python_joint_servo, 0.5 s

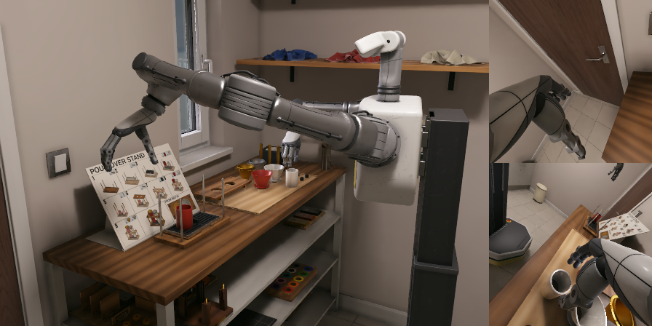R joints 11 83 -10 87 120 -82 -79, 478 -582 981, 0 0 -100, 21 98 0, 69, tips 12 9 134, 26 94 135, 7 94 135, -11 44 71. L joints 98 77 -81 85 -107 87 -107, 676 408 1230, 0 0 -100, -71 -71 0, 104, tips 9 10 133, 25 -112 135, 7 -113 135, -11 -113 131. Torso joints 782. Base. Camera -7 1432 1564, 32 -91 -27, -94 -33 -1
right.servo_j([0.191, 1.447, -0.169, 1.520, 2.087, -1.436, -1.374])
right.gripper.move(0.069)
right.move_thumb(0.012, 0.009, 0.134)
right.move_index(0.026, 0.094, 0.135)
right.move_middle(0.007, 0.094, 0.135)
right.move_ring(-0.011, 0.044, 0.071)
left.servo_j([1.704, 1.352, -1.418, 1.491, -1.868, 1.511, -1.874])
left.gripper.move(0.104)
left.move_thumb(0.009, 0.010, 0.133)
left.move_index(0.025, -0.112, 0.135)
left.move_middle(0.007, -0.113, 0.135)
left.move_ring(-0.011, -0.113, 0.131)
torso.move(0.782)
base.move(0.000, 0.000, 0.000)

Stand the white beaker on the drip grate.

right.servo_j([0.192, 1.441, -0.173, 1.518, 2.080, -1.435, -1.376])
right.move_thumb(0.012, 0.008, 0.134)
right.move_ring(-0.011, 0.043, 0.071)
